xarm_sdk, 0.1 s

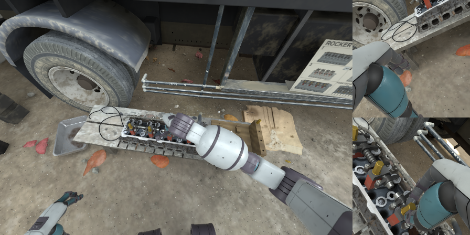R 631 -9 521, 0 -1 -100, 97 23 0, 0, tips 20 45 153, 27 75 155, 9 56 87. L 282 423 493, 0 0 -100, -100 0 0, 119, tips 21 13 152, 30 -130 154, 6 -130 154. Base. Head -6 55. Camera 258 -7 1188, 57 -6 -82, -10 -100 0
right.set_servo_cartesian([631.2, -9.5, 521.5, 179.9, 0.6, 103.3])
right.set_gripper_position(4)
right.move_thumb(19.7, 44.6, 152.7)
right.move_index(26.8, 75.2, 154.7)
right.move_middle(8.7, 55.9, 87.3)
left.set_servo_cartesian([282.1, 423.4, 493.0, -180.0, 0.0, -90.0])
left.set_gripper_position(850)
left.move_thumb(21.4, 13.5, 151.9)
left.move_index(30.0, -129.6, 153.6)
left.move_middle(5.8, -130.1, 154.5)
base.move(0.0, 0.0, 0.0)
head.move(-5.7, 55.3)

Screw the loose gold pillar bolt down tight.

right.set_servo_cartesian([630.9, -9.5, 521.9, 179.9, 0.6, 103.3])
right.set_gripper_position(0)
right.move_thumb(27.7, 55.3, 149.6)
right.move_index(26.0, 64.6, 151.6)
right.move_middle(8.7, 55.8, 86.5)
left.set_servo_cartesian([282.0, 423.3, 493.0, -180.0, 0.0, -90.0])
